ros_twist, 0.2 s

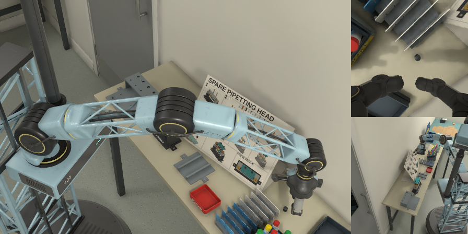R 891 285 97, -1 4 -100, -27 96 4, 19, tips 0 -22 158, 30 125 157, 0 20 160, -30 123 158. Base. Camera 915 -736 1509, -30 62 -72, 90 44 0

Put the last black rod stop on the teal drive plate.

twist: {linear: {x: -0.028, y: 0.029, z: -0.076}, angular: {x: 0.00, y: 0.00, z: -0.22}}
gripper: {position: 0.019}
thumb: {thumb_x: 0.000, thumb_y: 0.000, thumb_z: 0.000}
index: {index_x: 0.000, index_y: 0.000, index_z: 0.000}
middle: {middle_x: 0.000, middle_y: 0.000, middle_z: 0.000}
ring: {ring_x: 0.000, ring_y: 0.000, ring_z: 0.000}
cmd_vel: {linear: {x: 0.000, y: 0.000}, angular: {z: 0.00}}
